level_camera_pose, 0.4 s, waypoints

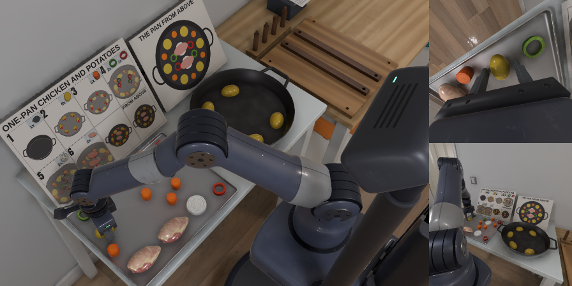R -285 1193 529, 0 100 0, -58 0 81, 56. Base. Camera 2072, 1 83 56, 100 -1 0
R429798382500600500442500581056 B500500500

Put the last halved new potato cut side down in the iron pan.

R429798382500600500442500581050
